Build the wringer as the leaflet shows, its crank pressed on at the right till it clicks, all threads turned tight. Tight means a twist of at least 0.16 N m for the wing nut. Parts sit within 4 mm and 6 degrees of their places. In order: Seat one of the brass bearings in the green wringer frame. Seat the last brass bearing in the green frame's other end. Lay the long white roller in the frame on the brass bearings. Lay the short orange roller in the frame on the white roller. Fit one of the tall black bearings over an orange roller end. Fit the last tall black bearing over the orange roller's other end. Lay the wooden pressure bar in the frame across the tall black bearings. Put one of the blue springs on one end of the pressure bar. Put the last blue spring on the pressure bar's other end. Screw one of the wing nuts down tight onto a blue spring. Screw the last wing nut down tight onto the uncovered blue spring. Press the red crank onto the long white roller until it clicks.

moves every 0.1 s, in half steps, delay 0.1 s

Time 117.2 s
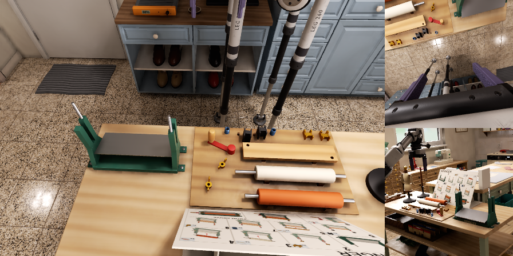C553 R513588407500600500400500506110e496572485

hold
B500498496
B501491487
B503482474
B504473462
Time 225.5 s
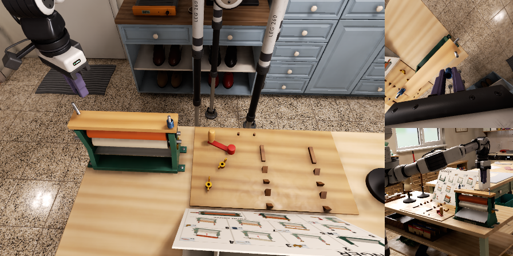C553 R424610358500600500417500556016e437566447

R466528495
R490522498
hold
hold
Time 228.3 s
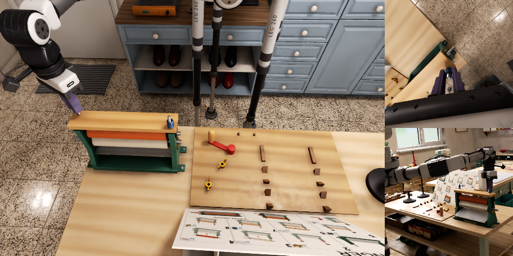C553 R417625357500600499417500556016e435574446

R500508500
R500506500
R500504500
hold
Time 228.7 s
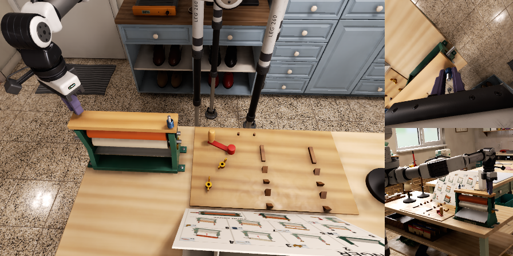C553 R417626357500600499417500556016e435574446

hold
hold
R500500500500500500512
hold
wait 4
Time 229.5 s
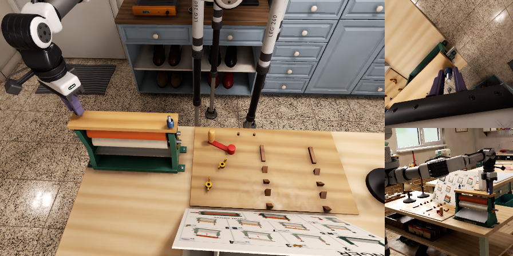C553 R417626357500600499417500556028e435574446

hold
hold
R502486499
R503468497500498500500
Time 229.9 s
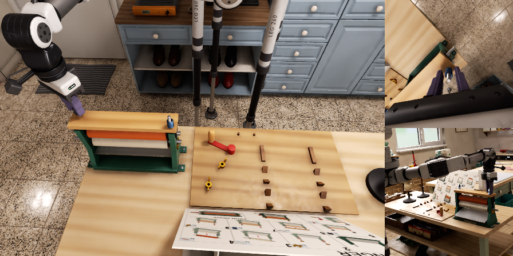C553 R417626357500600499417500556028e435574446

R514444488500486500500
R527438477500470500507
R552458453500446500500e510480460
R572492436500424500500e510496444
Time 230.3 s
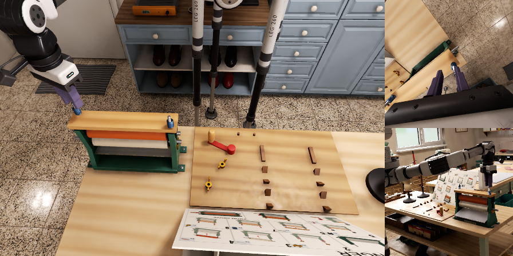C553 R421616354500600499410500543029e436571444

R584514426501412502500e512506437
R585522427500410500500e512516434
R586524431500410500500e513522436
R586528437500410500500e516520436
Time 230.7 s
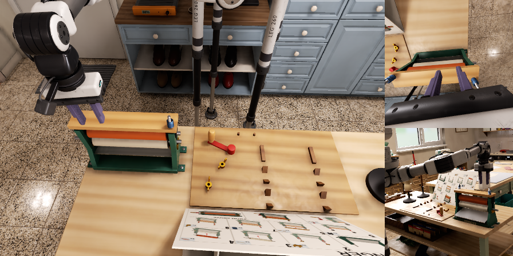C553 R438618340500600500401500484035e439571431

R585532443500410500500e517520440
R585536448500410500500e518520445
R587540457500410500500e518526447
R587542463500410500500e518528456
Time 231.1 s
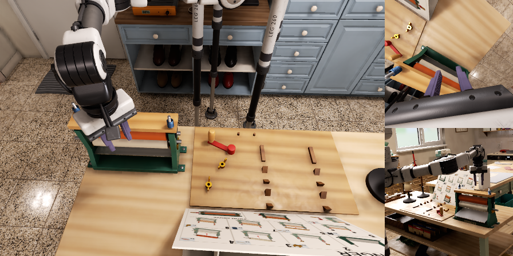C553 R455625328500600500430500428035e442575419

R587546470499410498500e516528463
R587550478499410498500e515526466
R588554485500410500500
R587558491500410500500
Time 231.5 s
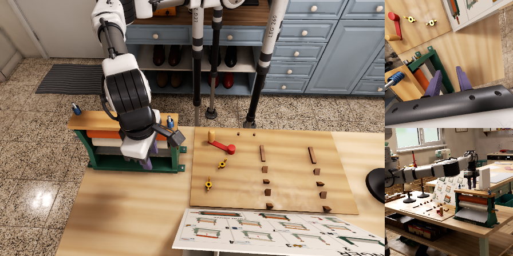C553 R473634323500600500487500401035e446581410

R588562498500410500500e516532470
R588566504500410500500e515532474
R589568508500410500500e516532476
R586570511499412498500e519536473
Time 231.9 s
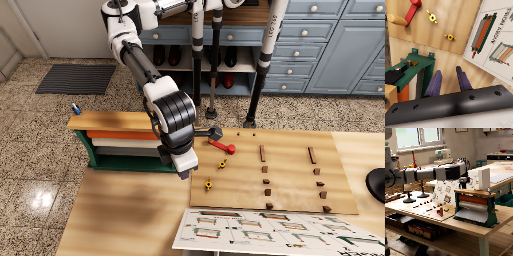C553 R491647323499600500549501413035e449588404

R579576512500420500500e519538476
R567572508500430500500e519536479
R545564506500454500500e514530485
R523546502499478498500
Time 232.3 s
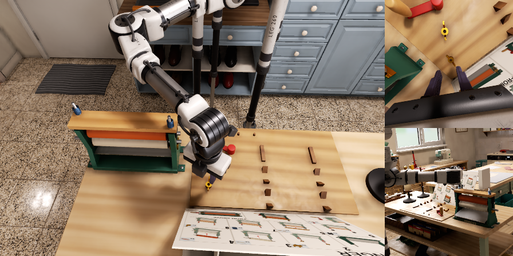C553 R506662325499600500587501450035e453595398

R506524500500494500500
hold
R500498500500500500500
hold
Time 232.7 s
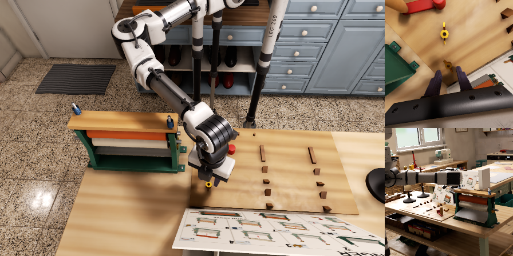C553 R508667325499600500589501455035e454598397

hold
hold
Re500482497
Re502458493
R500500500e504434489
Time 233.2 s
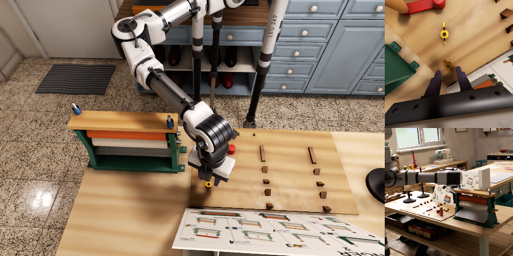C553 R508667325500600500589500455035e454597397

R502500499e511422488
Re515422487
Re520430486
Re522428489
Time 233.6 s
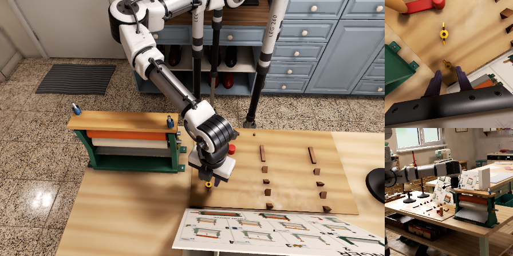C553 R508667325499600500589500454035e456583395

Re521444490
hold
hold
R500500500
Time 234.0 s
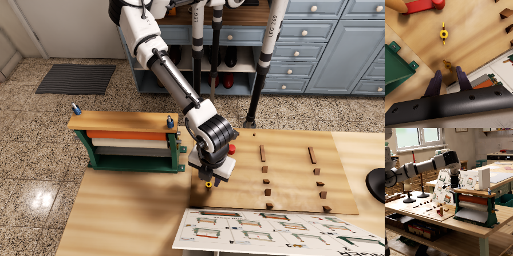C553 R508667325500600500589500454035e460572393

hold
hold
R498510501
R497522503499498498500
R498536504
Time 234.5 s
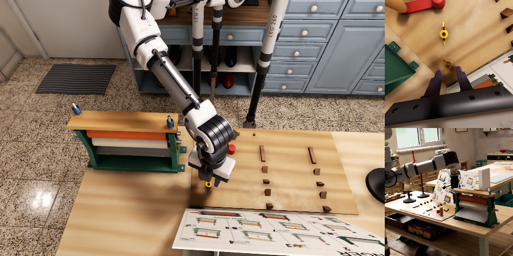C553 R508668325500600500589500454035e460572393

R500544503e502520493
R500540500
R500530500
R500516500
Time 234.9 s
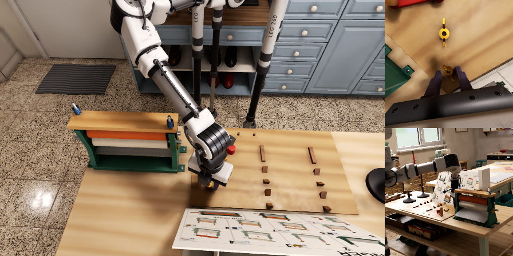C553 R507676326500600500589500455035e460576392

hold
hold
R500500500500500500475
hold
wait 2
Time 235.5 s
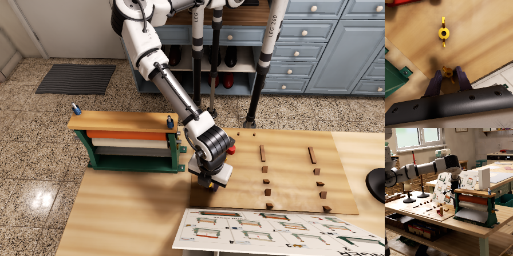C553 R507677326500600500589499455035e460578391

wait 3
R500500500500500500492
hold
hold
R500484500
R499466498
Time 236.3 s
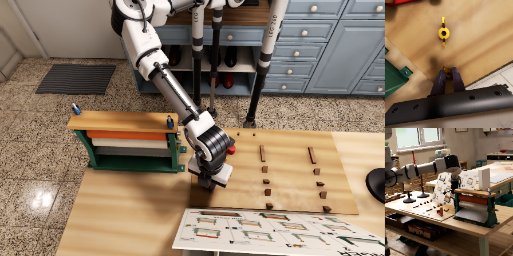C553 R507677326500600500589500455018e460578391

R490436498e495460515
R480416499e491448523
R458408497e485452531
R437416494e479464537
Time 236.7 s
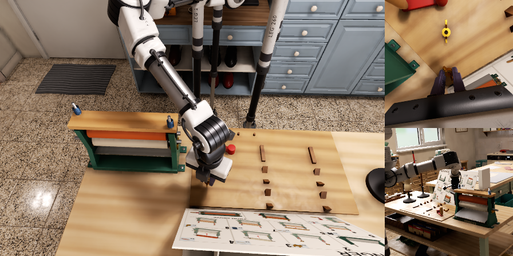C553 R505666325500600499589500455018e459571394

R420424492502498499500e477468541
R415428496e478470542
R412432505e478474542
R410436512501498502500
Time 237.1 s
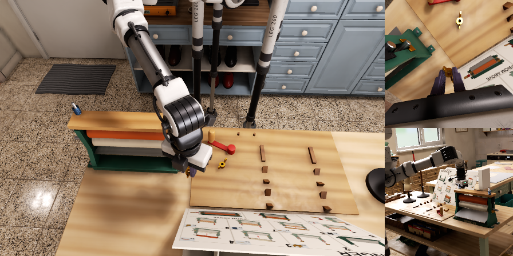C553 R491649324501600500590499456018e454564402

R408438516e468500551
R408442521
R409444526500498500500
R410444530e473504552
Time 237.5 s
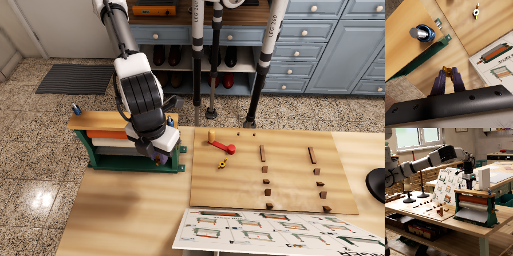C553 R472637327500600500590500457018e448562413

R410446533
R407448535
R409450538500498500500
R410452543e481508545
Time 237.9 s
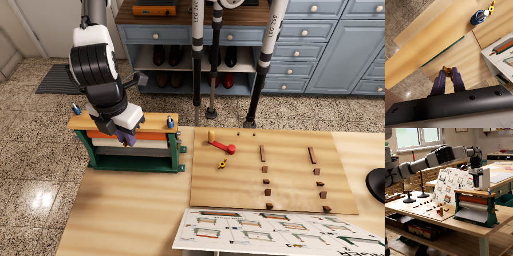C553 R454625333500600500591500458018e443562423

R411456547
R411460553503498500500
R413464559
R416468562e493490551
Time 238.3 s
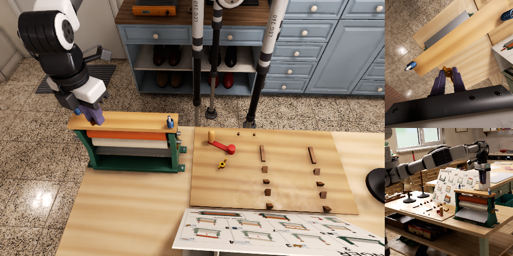C553 R436616343500600500591500459018e440563433

R421484565e493494553
R430500560500498500500e494500548
R454518539
R480528517
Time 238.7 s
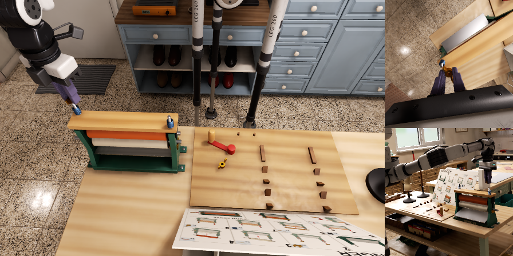C553 R420612355500600501592500460018e438563443

R497522503
hold
hold
hold
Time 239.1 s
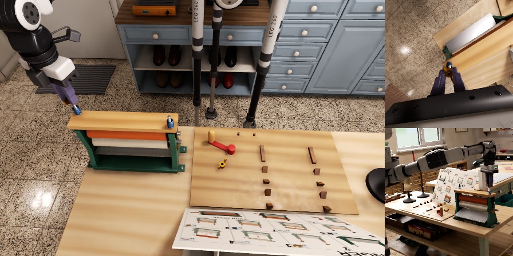C553 R417616358500600501592500460018e438565445

hold
hold
R500500500
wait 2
R500502500
R503504500498498501500
R503508500
R501510502
R500512500
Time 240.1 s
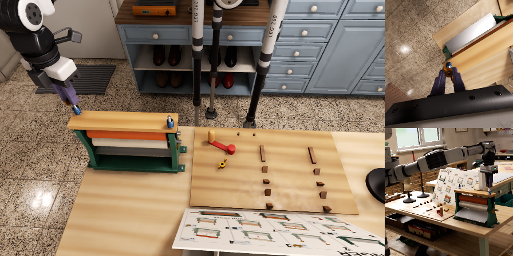C553 R417617358499600500592500461018e437565446

R500512500
R500510500
R500510500
R500510500
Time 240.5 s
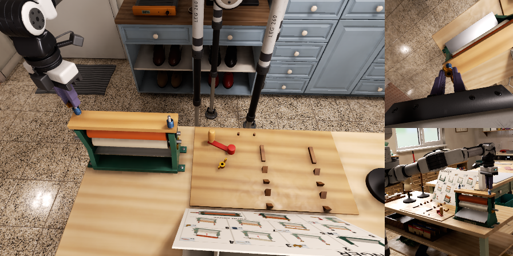C553 R417619358499600500592500461018e437566446

R500508500
R500504500
hold
hold
R500502500500548500500e503488500
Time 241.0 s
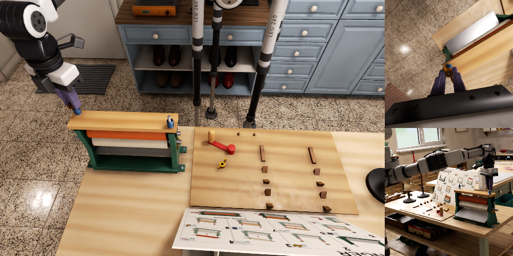C553 R417621358500600500592500461018e437567446

R499502498500598500500e506480500
R499502498500624500500
R499502498500626500500e507478499
R499502498498626501500
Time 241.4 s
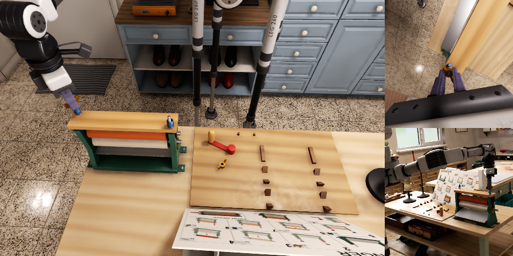C553 R417621358500600500550500413018e438564446

R499502498498626501500e508474501
R499502498499626498500e502494499
R499502498499626498500
R499502498500626500500
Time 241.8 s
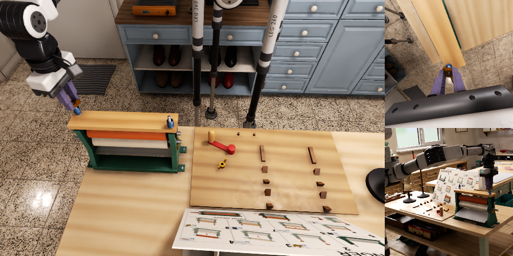C553 R417621358500600500465500406018e439560446

R499502498500626500500
R499502498500626500500e498504501
R499502498500626500500
R499502498499626498500e498506501
